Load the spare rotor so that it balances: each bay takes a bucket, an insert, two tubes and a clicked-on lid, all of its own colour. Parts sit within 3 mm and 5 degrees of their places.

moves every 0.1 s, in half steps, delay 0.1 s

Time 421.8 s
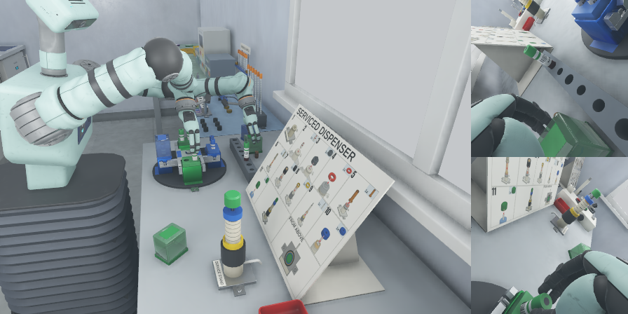C527 R468609477501600500523500403017t512524604i518554605m504554604e458535434 L515625531516599505474500597042t513489605i518434606m503434606e434587569

R516450506500482500500m500510501 Lt502472493i499515497m501507498
R542456518500462500500t500493500 L498492499t503465489i499522495m501512497
R568470530500442500500m500503500 L498482499
R577484533500432500500 L498458499t503465488i500526493m500516496
R577494532500428500500m500501500 L495434497
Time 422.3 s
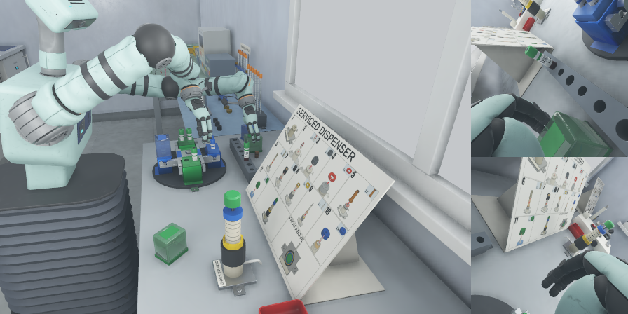C527 R479600482500600500555500416038t512514604i518565605m503565605e454528435 L515622531516599504474500597040t513486604i518433605m504433605e434585570

R574498530501426498500 L482406496
R575498532501426498500 L463388499t503464487i498524493
R577502533502426499500 L433398513
R577512532502430499500e527550478 L407418533t503466488i498522494m500514496
R559526526501446498500 L390444547
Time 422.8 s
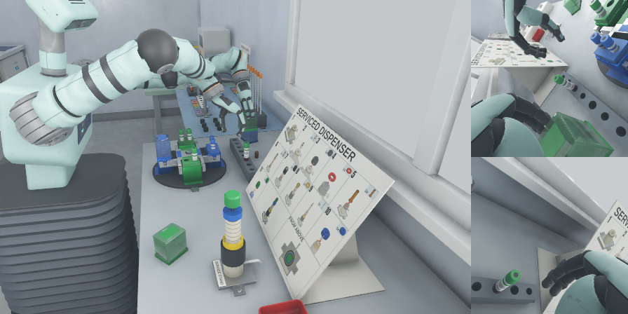C527 R501601491499600499595501470039t512513604i518565605m503565605e458534430 L505598533517598505474500596040t513486605i517434605m503434605e428576583

R535534516501466498500 L385462551t503467490
R514522507502482499500 L385474526i500521495m501513497
L388482492
R499500496 L401488445t503468490
L415494406
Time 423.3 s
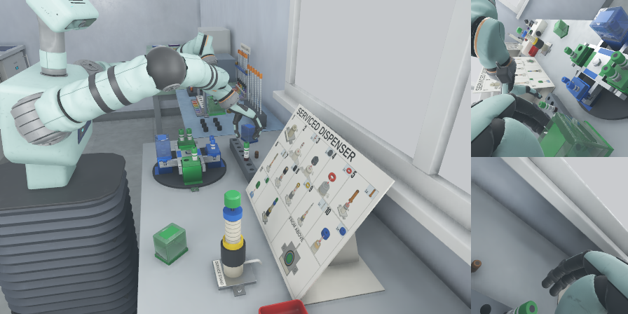C527 R508606495500600499600500492039t512513604i518565605m503565605e461539428 L475589539518598505474500596040t513487605i517434605m503434605e411573601

L424500392499502502500t502469491i500520496m500512497
L430504399
L440514429
L453520463
L473514484t502470491
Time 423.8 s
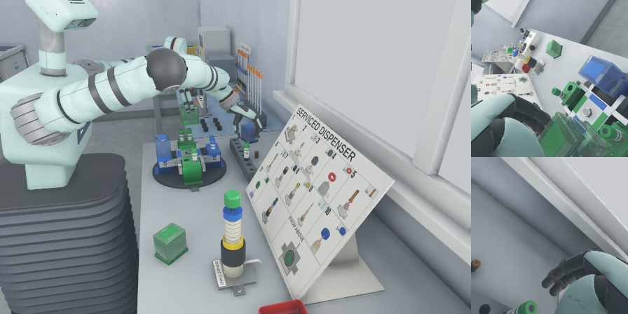C527 R508607494500600500600500492039t512513604i518565605m503565605e461540428 L457592516517598505474500597040t513487605i518434606m503434605e414572598

L490504494i500519495
hold
Li499520495
Lt502469490
Lt502468490i499521495m500513496
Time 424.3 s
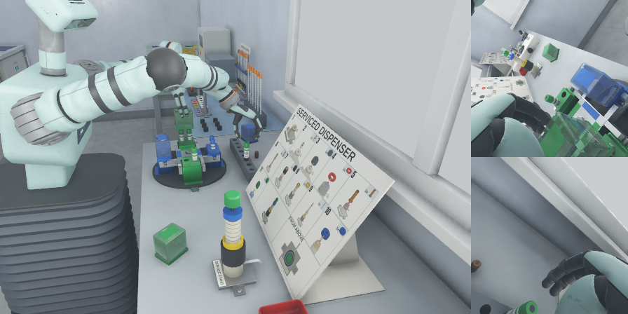C527 R508607494500600500600500492039t512513604i518565605m503565605e461540428 L455593515517599504474500597040t513487605i518434605m503434605e414573598

hold
Lt503466489
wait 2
L499498498502502499500
L501502498502504499500
L501514498
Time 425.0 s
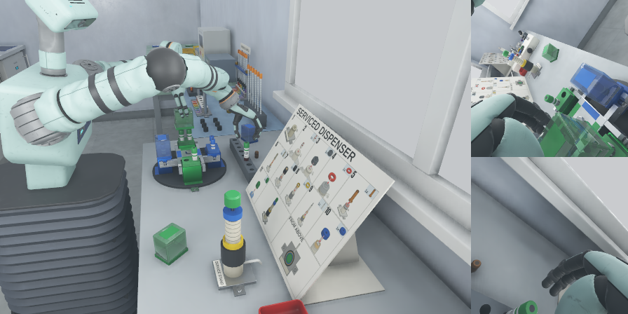C527 R508607494500600500600500492039t512513604i518565605m503565605e461540428 L455594515517598505475500597040t513487605i518434605m503434605e414573598

L499526498
L498534499
L498538499
L497534497
L497528497
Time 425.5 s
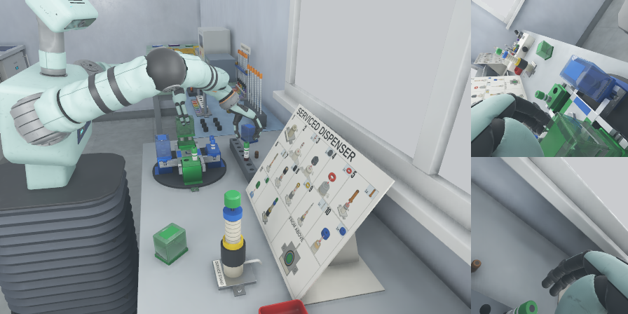C527 R508607494500600500600500492039t512513604i518565605m503565605e461540428 L455603515517598504476500597040t513487605i518434605m503434605e413580598

L498524499
L498520499
L499518498
L498518499
L498522499
